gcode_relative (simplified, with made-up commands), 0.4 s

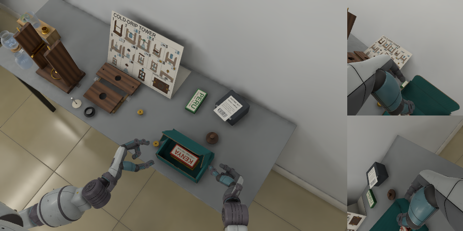R 641 -266 113, 37 87 -31, 57 -48 -66, 28, tips 21 25 153, 22 92 155, 9 54 93. L 547 4 217, 65 -66 -39, -75 -64 -17, 38, tips 21 -17 153, 22 -98 155, 9 -55 93. Base. Camera 290 -377 1461, 33 26 -91, 46 -88 -9

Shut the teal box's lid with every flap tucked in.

T1 G91 G1 X57.4 Y18.6 Z3.3 A2.5 B7.4 C13.3 S27.5
T2 G91 G1 X10.8 Y-29.2 Z31.8 A14.3 B-6.8 C-5.0 S38.6
